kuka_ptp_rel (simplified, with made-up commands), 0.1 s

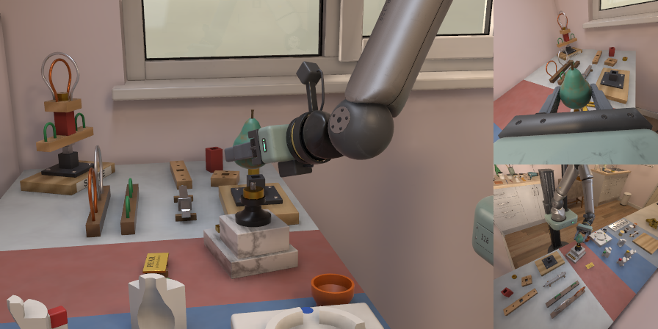R joints -30 26 -16 132 -94 61 -18, 501 -86 958, 47 -82 -32, -88 -47 -7, 57. Torso joints 471. Base. Camera 633 744 1170, -15 -95 -27, -99 15 -1

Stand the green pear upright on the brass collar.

PTP_REL {A1 0.06, A2 0.95, A3 0.12, A4 -0.06, A5 -0.26, A6 -0.06, A7 0.48}
GRIP(46.7)
